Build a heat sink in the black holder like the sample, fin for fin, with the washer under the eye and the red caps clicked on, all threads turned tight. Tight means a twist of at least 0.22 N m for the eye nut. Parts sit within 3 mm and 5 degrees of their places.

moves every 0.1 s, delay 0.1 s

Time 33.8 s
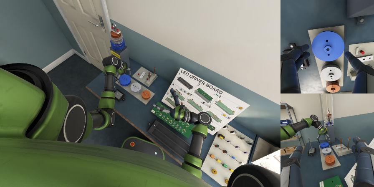C563 R533655328437500578578500563126t500425646i512574647m488574647e549652216 L465693391500600500577500564092t500555645i512446647m488447647e451649294

hold
L500505499
L499510499
L499513499
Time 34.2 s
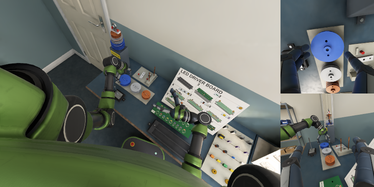C562 R533655328437500578578500563126t500425646i512574647m488574647e549652216 L465694392500600500577500564092t500555645i512446647m488447647e451649295

L500511499
L500507499
L500504499
hold
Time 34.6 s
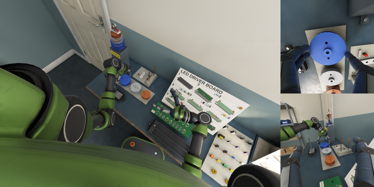C562 R533655328437500578578500563126t500425646i512574647m488574647e549652216 L465697392500600500577500564092t500555645i512446647m488446647e451649294

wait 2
Lt500491500i500508500m500499500
Lt500498500i500501500m500500499
Lt500496500i500503500m500503500
Lt500497501i500503501m500504501
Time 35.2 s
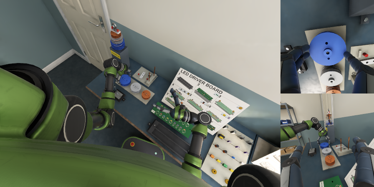C562 R533655328437500578578500563126t500425646i512574647m488574647e549652216 L465698392500600500577500564088t500552645i512447646m488446647e451649294

Lt500494500i500506500m500506500
Lm500506500
Li500506500
Lt500495500i500506500m500506500
Lt500493500i500507500m500507500
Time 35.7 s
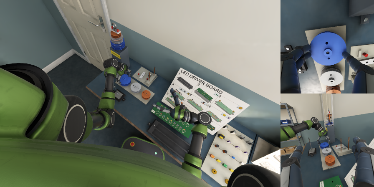C562 R533655328437500578578500563126t500425646i512574647m488574647e549652216 L465697392500600500577500564080t500548645i512451646m488451647e451649294

Lt500492500i500507500m500507500
Lt500491500i500508500m500507500
hold
L500494499
L500482499
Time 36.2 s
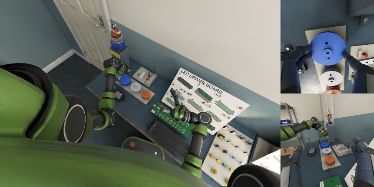C562 R533655328437500578578500563126t500425646i512574647m488574647e549652216 L465697392500600500577500564078t500547645i512452646m488452646e451649294

L500467499
L500454498
L498446492
L495442484
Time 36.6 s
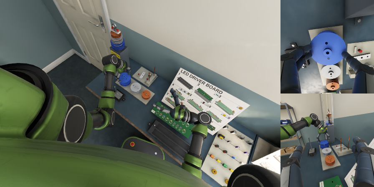C562 R533655328437500578578500563126t500425646i512574647m488574647e549652216 L465688391500600500577500564078t500547645i512452646m488452646e451649295

L491443473
L487448462
L483457452
L481467444499499501500
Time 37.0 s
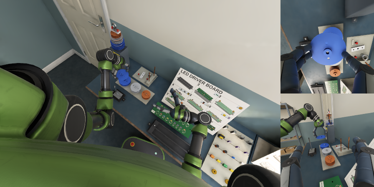C562 R533655328437500578578500563126t500425646i512574647m488574647e549652216 L462671384500600501577499564078t500547645i512452646m488452646e450650293

L480475440
L480482439
L482491446
L486502458
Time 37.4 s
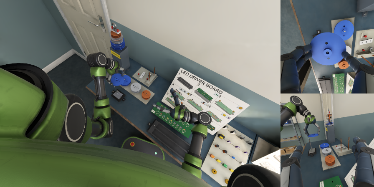C562 R533655328437500578578500563126t500425646i512574647m488574647e549652216 L456664366500600501576500565078t500547645i512452646m488452646e450652283

L491508472
hold
L498504493
hold
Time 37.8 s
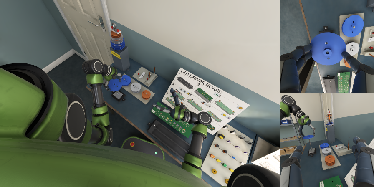C562 R533655328437500578578500563126t500425646i512574647m488574647e549652216 L454665358499600500576500565078t500547645i512452646m488452646e450653273

hold
hold
L499501499
L499503499499500500500
L499507499
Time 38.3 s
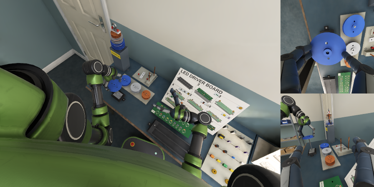C562 R533655328437500578578500563126t500425646i512574647m488574647e549652216 L453666358499600500576501565078t500547645i512452646m488452646e450653272

L499510499
L500516499
L500521499
L500518499
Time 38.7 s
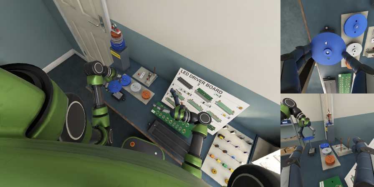C562 R533655328437500578578500563126t500425646i512574647m488574647e549652216 L453669357499600499576501565078t500547645i512452646m488452646e450653271

L500512498
hold
L500501499501500500500
hold
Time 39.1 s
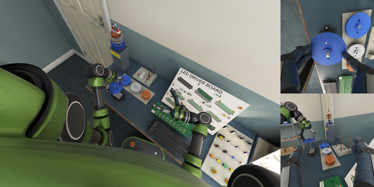C562 R533655328437500578578500563126t500425646i512574647m488574647e549652216 L453673357499600499576501565078t500547645i512452646m488452646e450653269

hold
L500513499
L500528499
L500543499
L500549498
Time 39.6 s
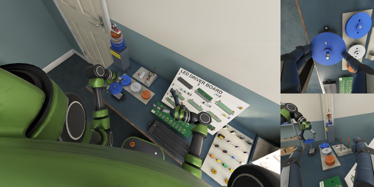C562 R533655328437500578578500563126t500425646i512574647m488574647e549652216 L453676358499600499576501565078t500547645i512452646m488452646e451653268

L500544499
L500534498
L500520499
hold
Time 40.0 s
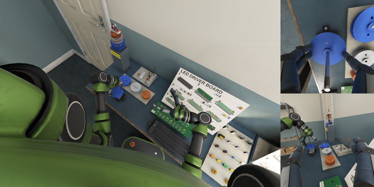C562 R533655328437500578578500563126t500425646i512574647m488574647e549652216 L453690358499600499576501565078t500547645i512452646m488452646e451653263

hold
hold
hold
hold
Lt500495500i500505500m500504500
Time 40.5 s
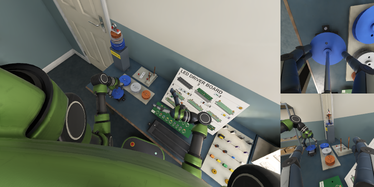C562 R533655328437500578578500563126t500425646i512574647m488574647e549652216 L453693358499600499576501565078t500547645i512452646m488452646e451653263

Lt500502500i500499500m500498500
Lt500507500i500494500m500494500
Lt500508500i500493500m500493500
Li500495500m500495500
hold
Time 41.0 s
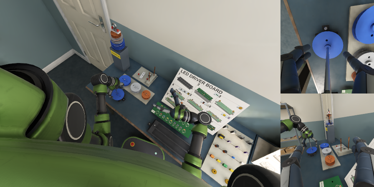C562 R533655328437500578578500563126t500425646i512574647m488574647e549652216 L453692358499600499576501565088t500553645i512448646m488448647e451653263

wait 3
L499498500
L496491507
L493483517
L493480534
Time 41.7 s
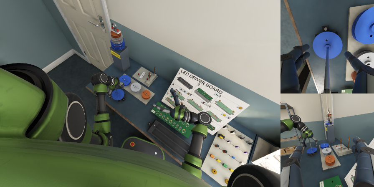C562 R533655328437500578578500563126t500425646i512574647m488574647e549652216 L453691359499600499576501565092t500555645i512446646m488446647e451653263

L498483548
L510493557
L523503559
L533511558501501500500
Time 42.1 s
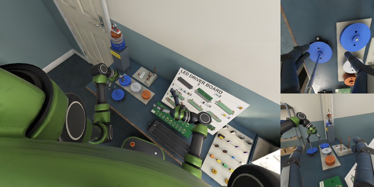C562 R533655328437500578578500563126t500425646i512574647m488574647e549652216 L453687373499600499576501565092t500555645i512446646m488446647e450653276

L537515553
L531518542
L523520529
L513516516
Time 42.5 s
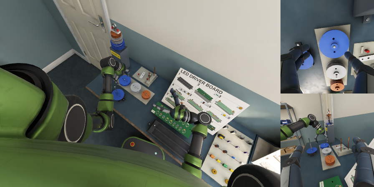C562 R533655328437500578578500563126t500425646i512574647m488574647e549652216 L463692388499600499577501564092t500555645i512446646m488446647e450650291

hold
hold
hold
hold
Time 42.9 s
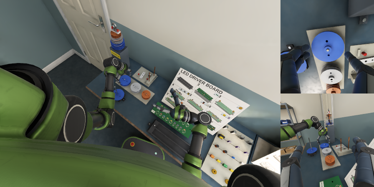C562 R533655328437500578578500563126t500425646i512574647m488574647e549652216 L465695391499600500577500564092t500555645i512446646m488446647e451649294

hold
L500505499
L500510499
L500513499
L500512499
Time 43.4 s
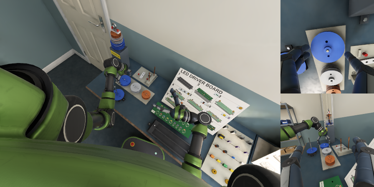C562 R533655328437500578578500563126t500425646i512574647m488574647e549652216 L465697391499600500577500564092t500555645i512446646m488446647e451649294

hold
L500504499
hold
hold
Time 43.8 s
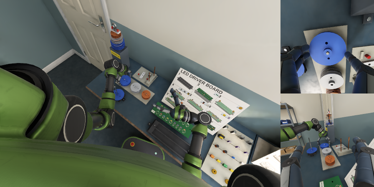C562 R533655328437500578578500563126t500425646i512574647m488574647e549652216 L465700392499600500577500564092t500555645i512446646m488446647e451649294

hold
Lt500491500i500509500m500508500
Lt500497500i500502500m500502500
Lt500495501i500504501m500503501
Lt500493500i500506500m500506500
hold
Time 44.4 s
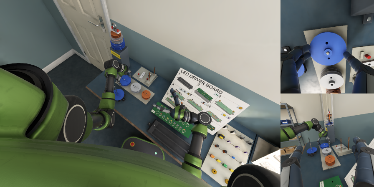C562 R533655328437500578578500563126t500425646i512574647m488574647e549652216 L465700392500600500577500564086t500552645i512449646m488448647e451649294

Lt500494500i500506500
Lt500494500i500506500m500506500
L500501499t500493500i500507500m500506500
Lt500492500m500507500
Li500508500
hold
L500494499
L500481499500501499500
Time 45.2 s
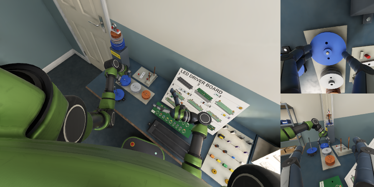C562 R533655328437500578578500563126t500425646i512574647m488574647e549652216 L465700392499600500577500564078t500547645i512452646m488453646e451649294

L500465499
L499451497
L497444491500500500500
L494441481
